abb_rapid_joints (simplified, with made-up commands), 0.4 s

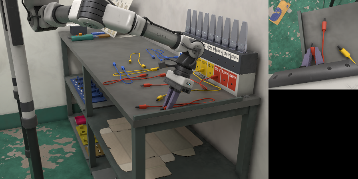R joints 78 101 -119 75 105 -91 171, 574 -431 15, -42 0 -91, -1 100 0, 13. Torso joints 620. Base. Camera 22 -1338 489, 39 85 -36, 91 -42 -1
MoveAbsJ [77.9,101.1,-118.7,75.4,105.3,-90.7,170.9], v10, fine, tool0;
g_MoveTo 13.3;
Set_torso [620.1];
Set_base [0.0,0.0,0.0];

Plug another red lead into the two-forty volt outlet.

MoveAbsJ [78.0,101.9,-118.0,76.0,105.3,-91.4,170.3], v10, fine, tool0;
g_MoveTo 0.0;
